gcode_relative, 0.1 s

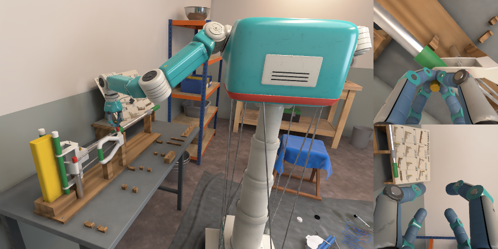R 309 123 434, 3 100 -2, 71 0 70, 42, tips 0 -28 123, 28 0 123, 0 28 123, -28 0 123. L 8 707 184, 9 -3 -100, -23 -97 1, 0, tips 0 5 121, 5 0 121, 0 -7 120, -7 0 118. Base. Camera -920 295 584, 93 7 -37, 9 -99 4

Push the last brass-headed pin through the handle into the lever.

T1 G91 G1 X0.0 Y0.0 Z0.0 A0.0 B0.0 C0.0 S42.1
T2 G91 G1 X-0.1 Y0.0 Z-0.4
